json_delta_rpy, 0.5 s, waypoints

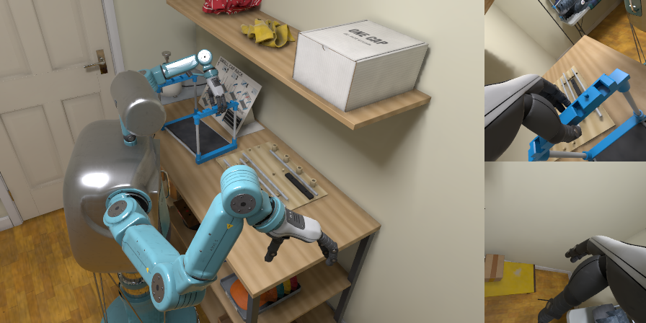R 438 -514 512, 9 -1 -100, 98 -17 9, 96, tips 15 -12 123, 21 106 124, 4 106 125. L 373 495 265, 2 1 -100, -47 89 0, 38, tips 15 -20 125, 21 -73 125, 4 -73 126. Base. Camera 234 -960 1122, 14 77 -62, 99 -15 4

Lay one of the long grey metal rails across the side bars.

{"right": {"position": {"x": -0.2, "y": -0.3, "z": 0.6}, "rotation": {"roll": -0.1, "pitch": 0.1, "yaw": -0.1}}, "left": {"position": {"x": -1.5, "y": -9.9, "z": 40.0}, "rotation": {"roll": 0.0, "pitch": 0.0, "yaw": 4.4}, "grip": 0.25, "thumb": {"thumb_x": 0.1, "thumb_y": -8.8, "thumb_z": -0.5}, "index": {"index_x": 0.0, "index_y": 7.3, "index_z": -0.5}, "middle": {"middle_x": 0.0, "middle_y": 7.5, "middle_z": -0.5}}, "base": {"forward": -0.3, "left": 0.0, "turn_left": 0.0}}
